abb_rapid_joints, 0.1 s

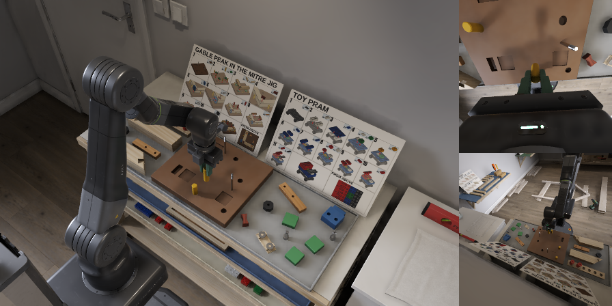R joints -5 32 100 0 47 5, 482 -30 135, 0 1 -100, -1 -100 -1, 17. Torso joints 470. Base. Camera -173 -611 1226, 53 39 -75, 59 -80 0
MoveAbsJ [-4.6,32.3,100.5,0.4,47.2,4.7], vmax, fine, tool0;
g_MoveTo 17.4;
Set_torso [470.0];
Set_base [0.0,0.0,0.0];

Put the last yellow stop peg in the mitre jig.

MoveAbsJ [2.3,31.9,103.0,-0.1,45.0,-1.8], vmax, fine, tool0;
g_MoveTo 0.0;
Set_base [0.0,-0.1,0.0];
